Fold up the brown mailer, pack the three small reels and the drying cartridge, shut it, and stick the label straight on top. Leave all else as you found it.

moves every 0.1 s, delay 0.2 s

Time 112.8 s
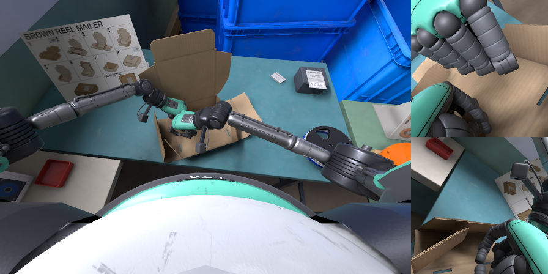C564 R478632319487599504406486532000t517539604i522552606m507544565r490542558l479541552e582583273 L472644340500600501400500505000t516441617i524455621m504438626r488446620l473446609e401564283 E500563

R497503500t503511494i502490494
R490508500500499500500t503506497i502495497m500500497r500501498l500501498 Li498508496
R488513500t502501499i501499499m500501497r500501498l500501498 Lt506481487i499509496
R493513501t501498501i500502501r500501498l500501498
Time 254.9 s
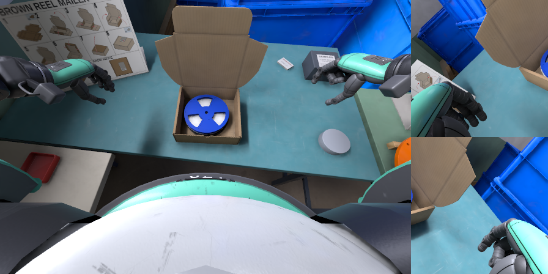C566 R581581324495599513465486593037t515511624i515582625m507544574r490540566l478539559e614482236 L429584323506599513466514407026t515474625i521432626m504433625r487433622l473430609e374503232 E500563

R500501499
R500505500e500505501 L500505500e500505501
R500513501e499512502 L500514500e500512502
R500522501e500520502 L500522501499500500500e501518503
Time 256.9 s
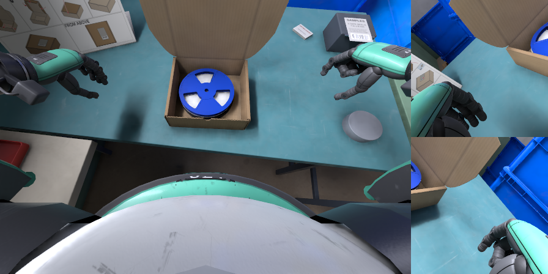C571 R581578317496599513465486593037t515511624i515582625m507544574r490540566l478539559e611478229 L428582316505599513466514407026t515474625i521432626m504433625r487433622l473430609e377496226 E500563

R509508550503497490500t500483499i500517499e509520539
R509507550504497490500t500486498i500513498e504519539
R509506550504497489500
R509508550503497489500
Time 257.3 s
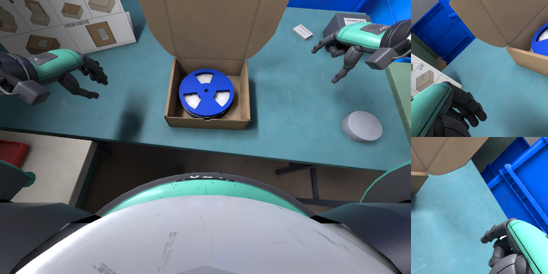C571 R585582338509598516459489590065t515493624i515602625m507544574r490540566l478539559e616486245 L428582316505599512466513407026t515474625i521432626m504433625r487433622l473430609e377496226 E500563

R509507550504497490500t500499500
R509507550504497490500
R509507550504497490500
R508508550504497490500
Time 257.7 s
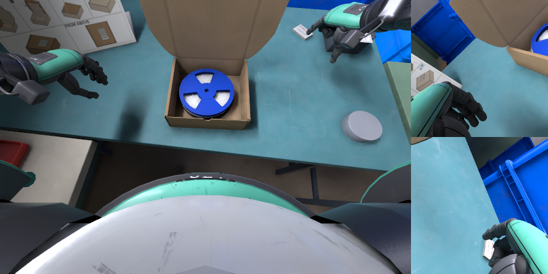C571 R589585360523595521453492588073t515487623i515606624m507544574r490540566l478539559e612490263 L428582316505599512466513407026t515474625i521432626m504433625r487433622l473430609e377496226 E500563

R508508550504497490500e474514539
R508508551503497490500e471517538
R508507551503497489500e473524535
R507506550504496489500e485535527
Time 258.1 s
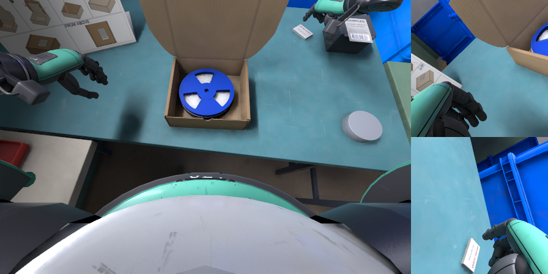C571 R593588382536590526449496586072t515488623i515606624m507544574r490540566l478539559e601493281 L428582316505599512466513407026t515474625i521432626m504433625r487433622l473430609e377496226 E500563

R506506548504496491500e496547519
R507504532503498494500e499536512
R505502513
hold
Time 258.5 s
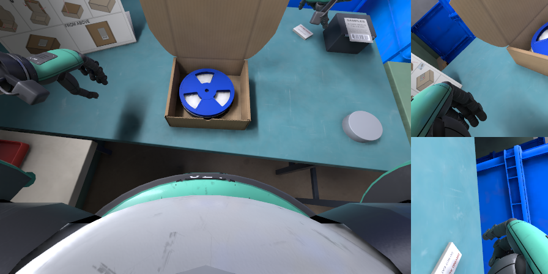C571 R596591401546583530445500583072t515488623i515606624m506544574r490540566l478539559e593507293 L428582316505599512466513407026t515474625i521432626m504433625r487433622l473430609e377496226 E500563

hold
hold
hold
hold
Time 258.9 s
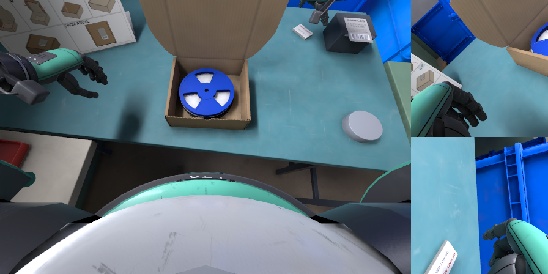C571 R596591403548582532445500583072t515488623i515606624m507544574r490540566l478539559e593511295 L428582316505599512466514407026t515474625i521432626m504433625r487433622l473430609e377496226 E500563

hold
hold
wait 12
R502511501500499500500t500503501i500491502
R503513502t500508502i500486502e496509504
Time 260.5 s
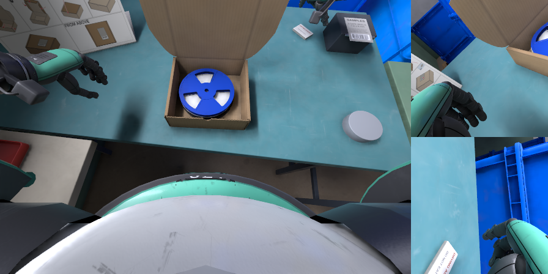C571 R596591403548582532445500583072t515488623i515606624m507544574r490540566l478539559e593511294 L428582316505599512466513407026t515474625i521432626m504433625r487433622l473430609e377496226 E500563

Rt500511501i500484501e495503504
R500499501t500512501i500488500
Rt500510500i500489500
Rt500510500i500495500
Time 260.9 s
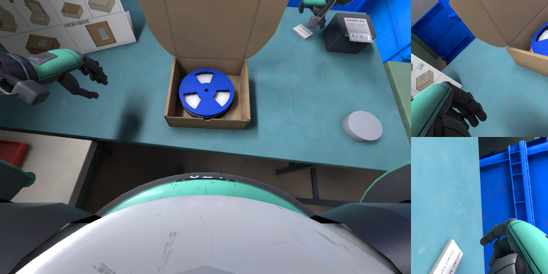C571 R597595403547582532444500583058t515495625i515592626m507544574r490540566l478539559e592513295 L428582316505599512466513407026t515474625i521432626m504433625r487433622l473430609e377496226 E500563

Rt500510500i500496500
Rt500501500i500497500
Rt500507500i500488499m500500498r500500498l501501498
Rt500501500i500499500m499500500r501500500l501500500
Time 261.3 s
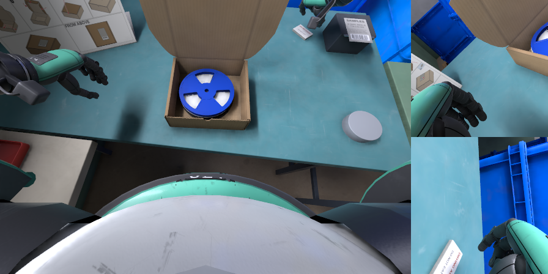C571 R597595403547582532444500583041t515508625i515583625m507544574r490540566l478539559e592513296 L428582316505599512466513407026t515474625i521432626m504433625r487433622l473430609e377496226 E500563

R500499499r501500500 L500501500
R500498500i500504500m500500501r500500501e502500499 L500505500e500504501
Rt500501500i500502500e504501499 L500510501499500500500e501508503
Ri500501500e504501499 L500516501498500500500e501512505
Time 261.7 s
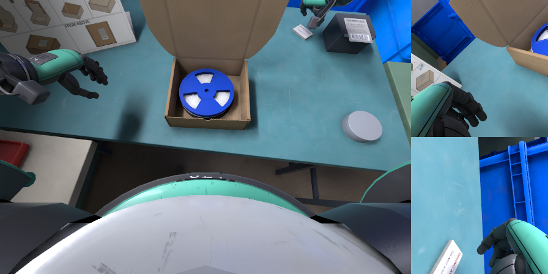C571 R597595403547582532444500583035t515511625i515579625m506544574r491540566l479539559e592513296 L428583316505599512466513407026t515474625i521432626m504433625r487433622l473430609e377496226 E500563

Re505501498 L500521502498500500500e501514507
R500497500e506502497 L500525501498500500500e501517508
Re507504497 L500528501497500500500e501520509
Re507505497 L500529501497500500500e500521510
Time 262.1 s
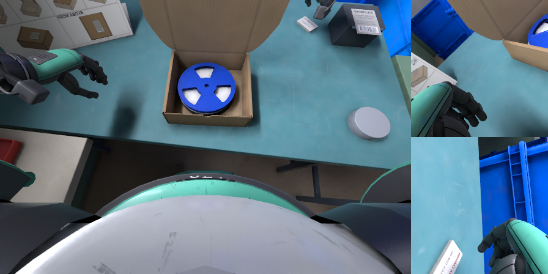C572 R597590402547582532444500583036t515511625i515581625m506544574r490540566l479539559e593509294 L428583314505599510466512407026t515474625i521432626m504433625r487433622l473430609e377497226 E500563

R500499500e507507497 L500530501497500500500e500520510
R500499500e507507496 L500528501497500500500e500519510
Re506508497 L500525500e500518509
R500499500e505507497 L500520500498500500500e500514507
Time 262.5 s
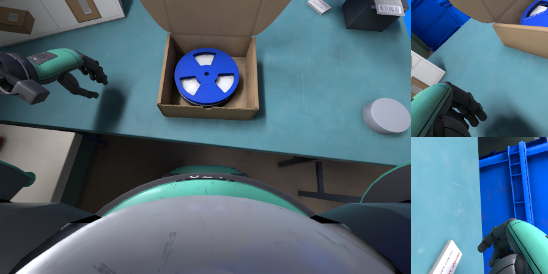C574 R597578397547582533444500583036t515512625i515581625m506544574r490540566l479539559e596500288 L428586310505600506466507406026t515474625i521432626m504433625r487433622l473430609e377494226 E500563

R500500500e504506498 L500516500e500512506
Re502505500 L499517499e499512505
L498516500499499500500e496514502
Lt503504501e493516500
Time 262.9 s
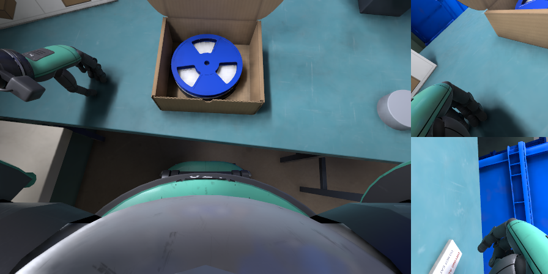C576 R597572394547582533444500583036t515512625i515581625m506544574r490540566l479539559e598496284 L428586308505600503466505406026t514474624i521432626m504433625r487433622l473430609e378492227 E500563

Lt503500501i500503499m500501500
Lt503495500i500504499m500501500
Lt503490498i500507498m500502499
R499504503 L497515501t503486497i500507498m500503499
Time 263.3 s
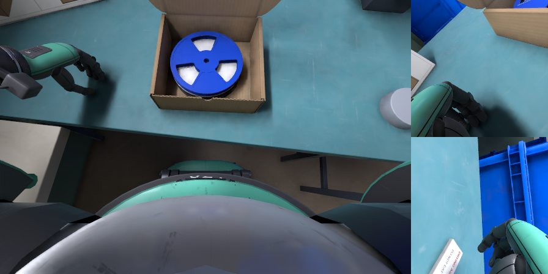C577 R597570394547582532444500583036t515512625i515581625m506544574r490540566l479539559e598495284 L428585307504600502466503406025t513473623i521433626m504434625r487433622l473430609e378489227 E500563

R500514505e503510501 Lt503488498
R502524506500499500500e507520503
R504530507e507524506 Lt502493500
R504528506500499500500e503522506 Lt501499501i500497501m500499502
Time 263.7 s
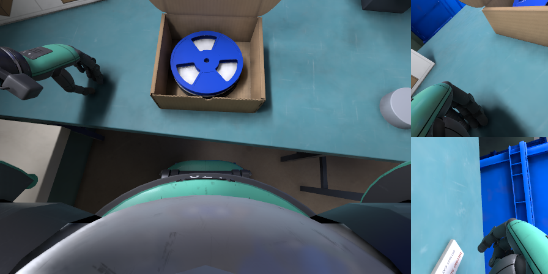C576 R597572394547582533444500583036t515512625i515581625m506544574r490540566l479539559e598497285 L428585307504600502466503406015t514468621i521441623m504436623r487433622l473430609e379489227 E500563

R501523503 Lt500504502i500494502m500497502
R500515502 Lt500507503i500493503m500496503
R500513501 Lt500509504i500492503
Lt500510504m500495503r500498500
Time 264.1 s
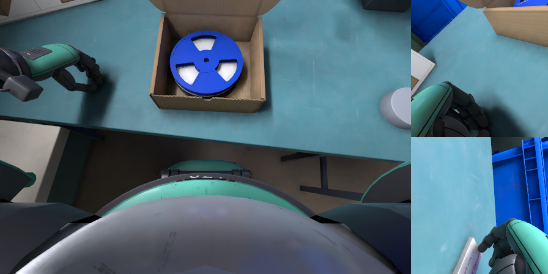C577 R598582396547582533443499582036t515512625i515581625m506544574r490540566l479539559e600505287 L428585307505600503466504406005t515461620i521443622m504439622r487434621l473430609e378490226 E500563

Rt503502500
Rt504502500i502501501 L498512502498500500500t500511503i500492502
Rt505503500i503501501 Lt500512504
Rt505503500 Li500491503
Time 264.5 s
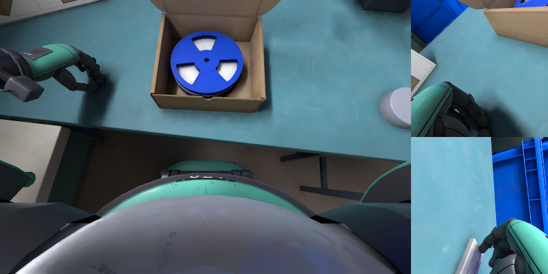C576 R598583396547581534443498582037t512511624i513581625m506544574r490540566l479539559e600505288 L428586307505600504466505406005t516460620i521442623m505438623r487432621l473430609e378491227 E500563

Rt505503500
Rt505503500 Lt499512504
R500512501t505503500i503502500
Rt506504500
hold
Ri503502501
Rt506504500
Rt507500501i504506501
R501512501497499499500t507493501i504513500
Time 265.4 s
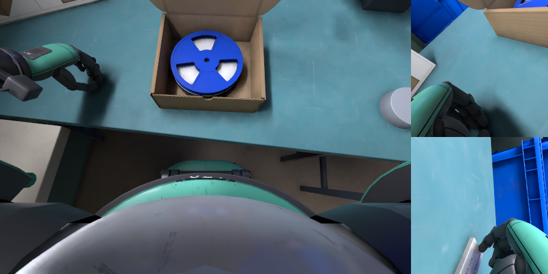C576 R599583396547581534443498582036t514511624i515581625m506544574r490540566l479539559e600505288 L428585307506600504466505406006t516461621i520442623m505438623r487432621l473430609e378490227 E500563

Rt507485501i505521500
R500513500497500500500t506479499i505529496
Rt498481497i506527493
Rt499488497i500509496 L498513501
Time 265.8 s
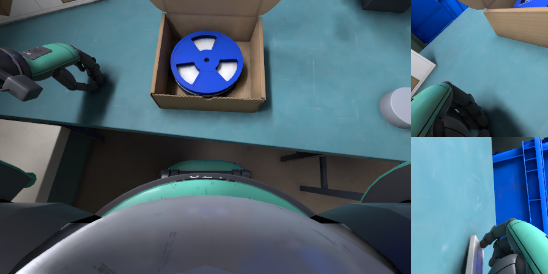C576 R599583396547582534442499581055t519501625i517597626m506544574r490540566l479539559e600506287 L428585307506600504466505406006t516461621i520442623m505438623r487432621l473430609e378490227 E500563

R500500501t500492497 L498513500
R500482502t500496499i499497502
R499465503t499500500i497496502
R498457503t499503501i497495502
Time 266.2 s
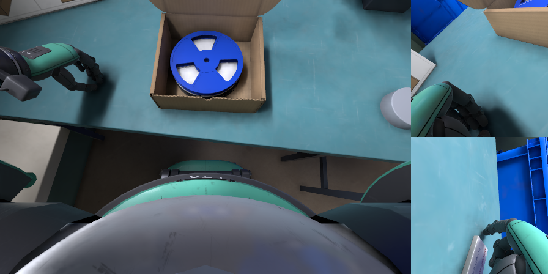C577 R599584395547582532442501582078t516485622i519611621m506544574r490540566l479539559e600506287 L428585307505600503466505406007t516462621i520442623m505438623r487432621l473430609e378490226 E500563

R499463502
R499479502i499497501
Rt500501501
hold
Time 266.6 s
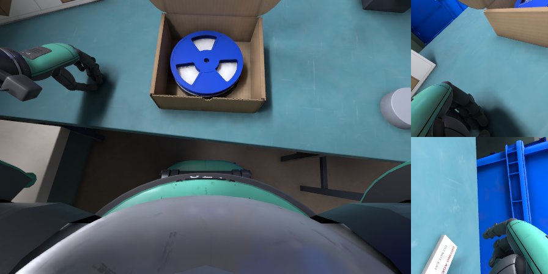C577 R599568396547582533442500582074t515487622i516607623m506544574r490540566l479539559e602501283 L428585307505600503466505406007t516462621i520441623m504438623r487432621l473430609e378490226 E500563

hold
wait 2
R499502503
R498503504
R498503504
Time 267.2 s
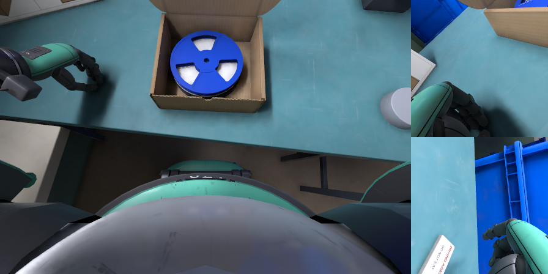C577 R599567396547582532442501582072t515488623i515605624m506544574r490540566l479539559e602500283 L428585307505600503466505406007t516462621i520441623m504438623r487432621l473430609e378490226 E500563

hold
hold
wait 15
R499501501504498501500
R500501501508496503500
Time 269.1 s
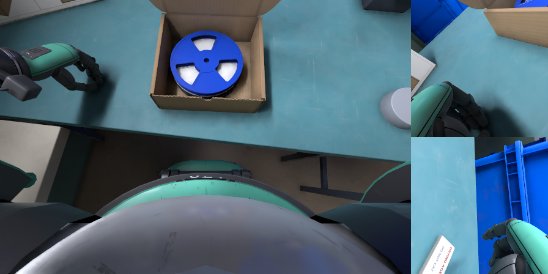C577 R599567396547582532442501582072t515488623i515605624m506544574r490540566l479539559e602501283 L428585307505600503466505406007t516462621i520441623m504438623r487432621l473430609e378490226 E500563

R500502500510495504500
R500502500509495503500
R499502500506496502500
hold
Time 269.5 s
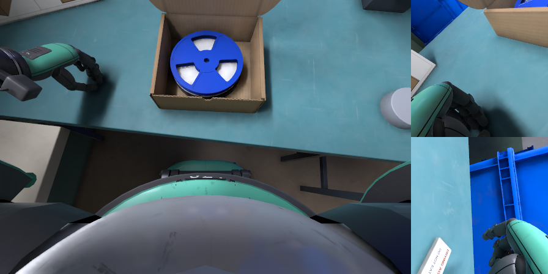C577 R599567396542580543439491578072t515488623i515605624m506544574r490540566l479539559e605501280 L428585307505600503466505406007t516462621i520441623m504438623r487432621l473430609e378490226 E500563

hold
hold
hold
hold
hold
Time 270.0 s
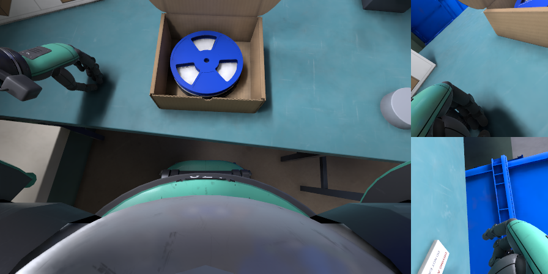C577 R599567396539578548436485576072t515488623i515605624m506544574r490540566l479539559e607502278 L428585307505600503466505406007t516462621i520441623m504438623r487432621l473430609e378490226 E500563

hold
R499502502503498502500
R499502501507496503500
R500502500509495504500
R499502501508495504500
R500502501505497502500
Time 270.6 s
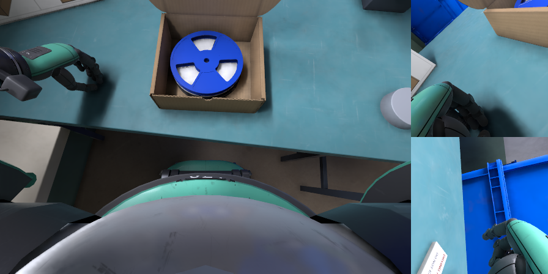C577 R599567396535576555434478572072t515488623i515605624m506544574r490540566l479539559e609503277 L428585307505600503466505406007t516462621i520441623m504438623r487432621l473430609e378490226 E500563

hold
hold
hold
hold
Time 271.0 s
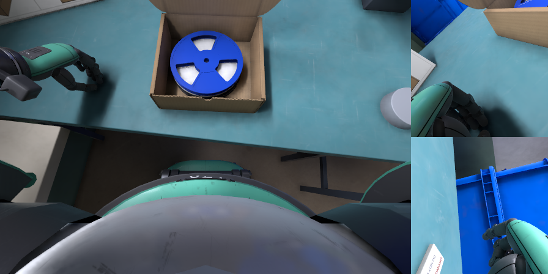C577 R599567396531573561432472568072t515488623i515605624m506544574r490540566l479539559e611506275 L428585307505600503466505406007t516462621i520441623m504438623r487432621l473430609e378490226 E500563

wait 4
R500502502
R501503501499501499500
R502504501498502499500e501503499
R503503501499503499500e500500500
R504502502499503498500e500499500
R505501502500503498500e501500500
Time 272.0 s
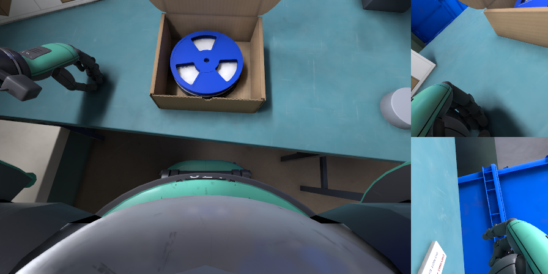C577 R600568396532574559433473569072t515488623i515605624m506544574r490540566l479539559e612507275 L428585307505600503466505406007t516462621i520441623m504438623r487432621l473430609e378490226 E500563

R506500503501504498500e501500500
R506500504501504498500
R505499504502503499500e499499501 Le495512502
R504499504502502499500
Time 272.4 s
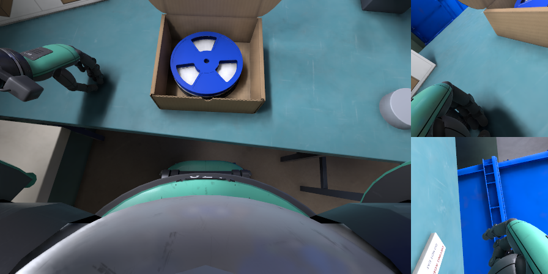C576 R603568396537572558436475572072t515488623i515605624m506544574r490540566l479539559e612507275 L428586307505600503466505406007t516462621i520441623m504438623r487432621l473430609e378491227 E500563

R502498504502502499500
R501498504
hold
R499500502
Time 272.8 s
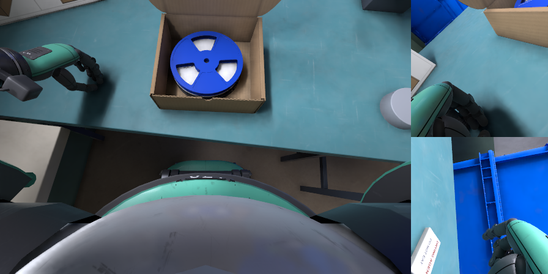C577 R605567397540570559438473574072t515488623i515605624m506544574r490540566l479539559e612507275 L428585307505600503466505406007t516462621i520441623m504438623r487432621l473430609e378490226 E500563

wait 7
R499501502500500500500
Re502506499
Re504509497
R499501502e505512497
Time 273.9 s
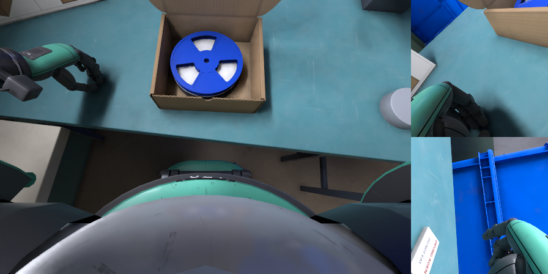C577 R605566397540570559438473574072t515488623i515605624m506544574r490540566l479539559e612507275 L428585307505600503466505406007t516462621i520441623m504438623r487432621l473430609e378491226 E500563

Re505512496
hold
R496501502497500499500e499500501
R491502502492501498500e489482511
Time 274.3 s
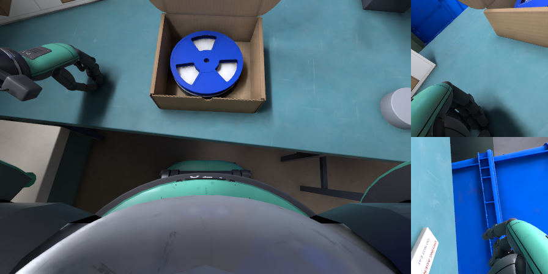C577 R605566397540570559438473574072t515488623i515605624m506544574r490540566l479539559e614511273 L428585307505600503466505406007t516462621i520441623m504438623r487432621l473430609e378490226 E500563

R488502502487503498500e477466518 Le495512502
R490499503486504497500e473466518
R491499502486504497500e480483515
R489499502486503498500
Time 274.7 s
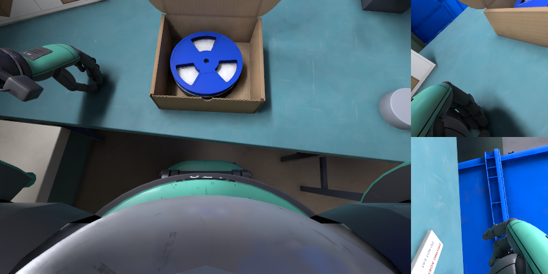C576 R602567397542575551439482577072t515488623i515605624m506544574r490540566l479539559e609505277 L428586307505600503466505406007t516462621i520441623m504438623r487432621l473430609e378491226 E500563

R490502501489502499500
R493502502494501499500
hold
hold
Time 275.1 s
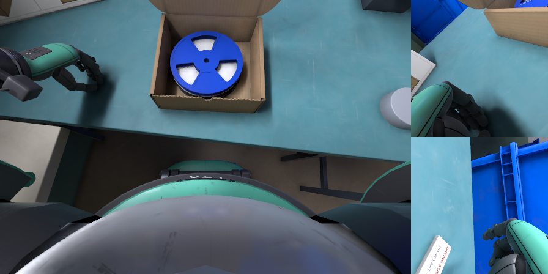C577 R599566396546582535442498582072t515488623i515605624m506544574r490540566l479539559e602500283 L428585307505600503466505406007t516462621i520441623m504438623r487432621l473430609e378491226 E500563

hold
hold
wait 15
R499518501500494500500t500508502i500490502
R499535501500489500500t500514502i500484502
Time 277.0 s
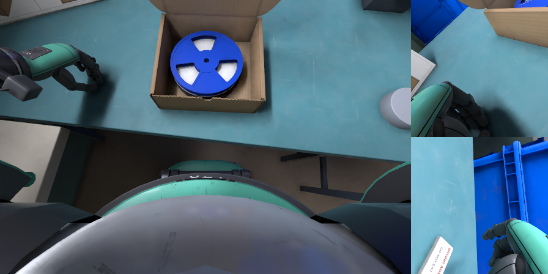C577 R598567396547582533443500582072t515488623i515605624m506544574r490540566l479539559e602500283 L428585307505600503466505406007t516462621i520441623m504438623r487432621l473430609e378491226 E500563

R501541501500489500500t500515501i500483501
R501534501500491500500t500511500i500488500
R500525501t500508499i500496500
R499518501i500494500
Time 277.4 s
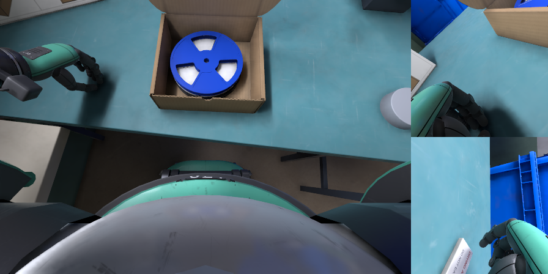C577 R598579396542582539432500574049t516502625i515589625m506544574r490540566l479539559e604508283 L428585307505600503466505406007t516462621i520441623m504438623r487432621l473430609e378491226 E500563

R498511501t499505500i500499500
Rt501508500i501491500m500500499r500500499
Rt503517500i502483499m500500497r500500497l500500498
Rt504524499i503476498
